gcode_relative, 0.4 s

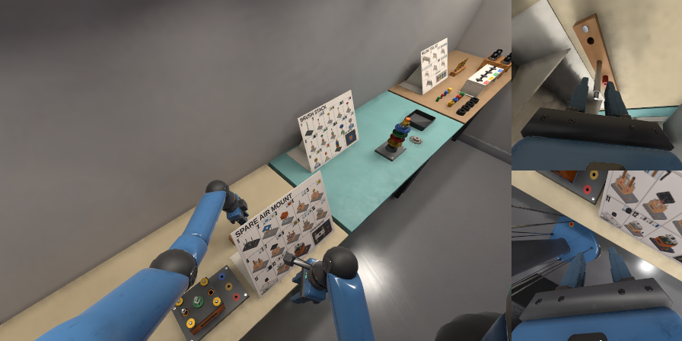R 302 -152 1013, 5 30 -95, 95 -31 -5, 44. L 605 -21 922, 1 -39 -92, 100 5 -1, 32. Base. Camera 109 -9 1765, 67 -7 -74, -11 -99 0

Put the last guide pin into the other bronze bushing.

T2 G91 G1 X-0.4 Y0.8 Z-1.6 A-0.1 B-0.5 C0.0 S0.0
